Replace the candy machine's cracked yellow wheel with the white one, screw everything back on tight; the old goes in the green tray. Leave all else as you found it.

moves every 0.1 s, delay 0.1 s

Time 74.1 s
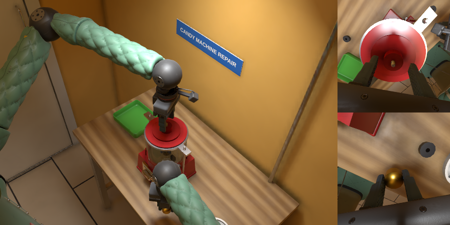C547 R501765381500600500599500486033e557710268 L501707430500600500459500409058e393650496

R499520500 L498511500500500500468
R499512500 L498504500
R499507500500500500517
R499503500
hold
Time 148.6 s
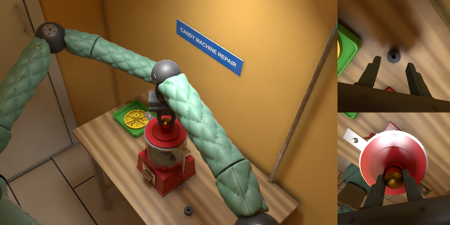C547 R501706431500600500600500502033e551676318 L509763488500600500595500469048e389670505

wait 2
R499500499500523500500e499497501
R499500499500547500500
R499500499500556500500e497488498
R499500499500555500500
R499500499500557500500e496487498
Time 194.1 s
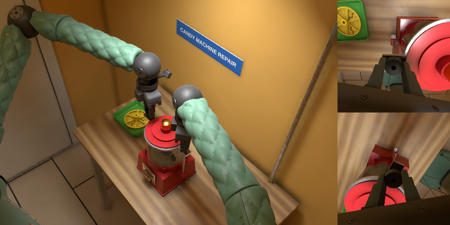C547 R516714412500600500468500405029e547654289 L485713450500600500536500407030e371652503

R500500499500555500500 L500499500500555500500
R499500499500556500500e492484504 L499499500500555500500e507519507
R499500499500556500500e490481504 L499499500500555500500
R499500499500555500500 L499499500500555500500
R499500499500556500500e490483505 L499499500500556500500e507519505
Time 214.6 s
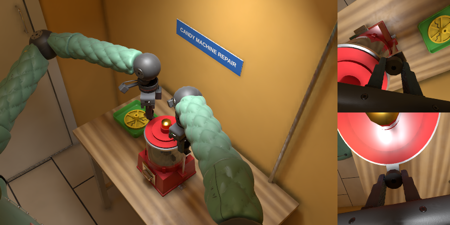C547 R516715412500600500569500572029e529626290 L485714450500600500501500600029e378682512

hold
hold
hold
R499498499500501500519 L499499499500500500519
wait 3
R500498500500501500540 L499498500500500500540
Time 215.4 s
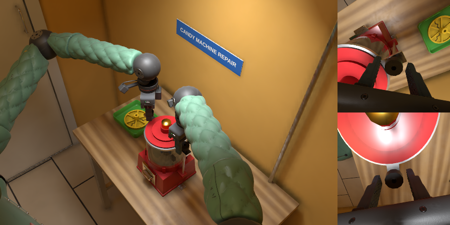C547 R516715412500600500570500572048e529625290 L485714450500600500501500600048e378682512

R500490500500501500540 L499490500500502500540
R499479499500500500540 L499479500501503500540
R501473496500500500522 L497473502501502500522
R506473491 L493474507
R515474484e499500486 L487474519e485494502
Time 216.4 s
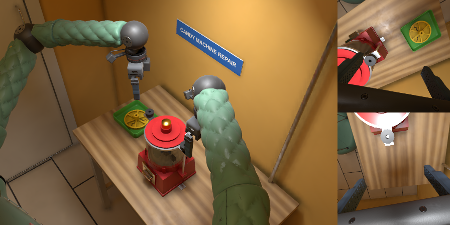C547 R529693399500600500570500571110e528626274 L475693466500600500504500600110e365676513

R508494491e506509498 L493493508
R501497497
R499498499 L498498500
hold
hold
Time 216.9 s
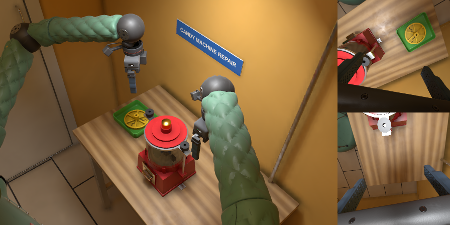C547 R533691396500600500570500571110e530630269 L472691469500600500504500600110e361676513

hold
hold
L500499498
hold
hold
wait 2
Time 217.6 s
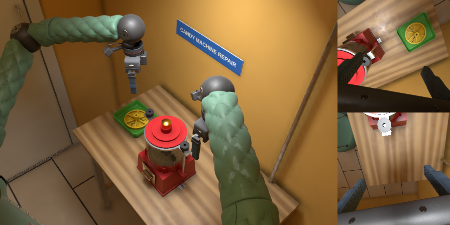C547 R533691396500600500570500571110e530630269 L473691469500600500504500600110e362676513

hold
hold
hold
hold
hold
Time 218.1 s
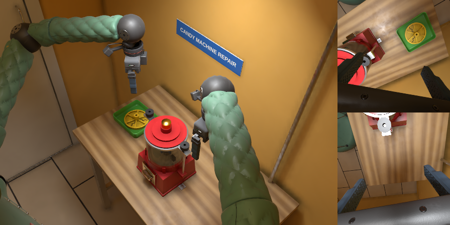C547 R533691396500600500570500571110e530630269 L473691469500600500504500600110e362676513

done
